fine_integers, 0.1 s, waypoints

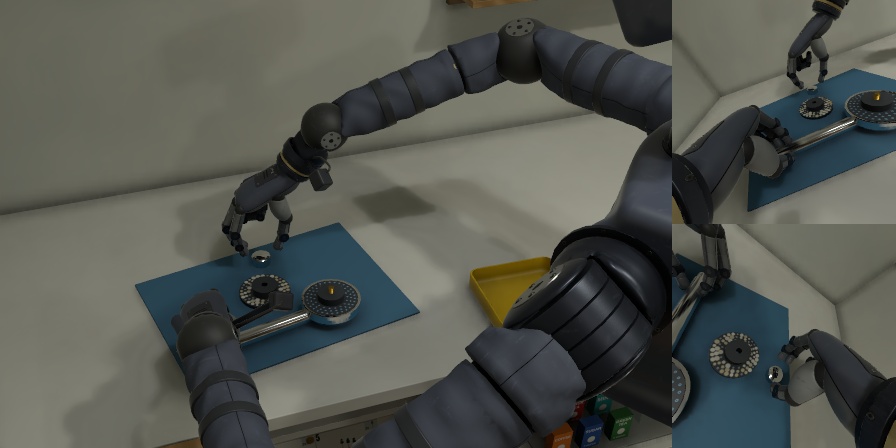R 660 -8 43, 0 0 -100, 72 70 0, 38, tips 15 21 124, 24 74 125, 6 74 125, -10 40 66, -21 39 59. L 568 168 26, 8 -42 -91, -87 41 -26, 13, tips 15 -31 124, 22 -58 125, 3 -60 124, -12 -60 122, -28 -56 109. Base. Camera -128 863 926, 48 -65 -58, -80 -60 0
66006,-769,4340,12225,28939,18,3796,1513,2107,12403,2351,7389,12538,597,7416,12512,-985,3998,6552,-2146,3887,5929,56769,16849,2566,15050,-25077,6088,1254,1481,-3125,12376,2151,-5798,12504,268,-5960,12412,-1235,-5976,12164,-2777,-5583,10916,0,0,0

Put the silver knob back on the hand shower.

66027,-767,2581,12437,28838,20,3210,1510,2281,12392,2350,7241,12537,598,7162,12499,-987,3998,6614,-2098,3914,5980,56868,16937,2364,15102,-25061,6040,12,1676,-6027,11178,2064,-4623,12032,419,-4682,11743,-1186,-5590,12043,-2769,-5579,10917,0,0,3
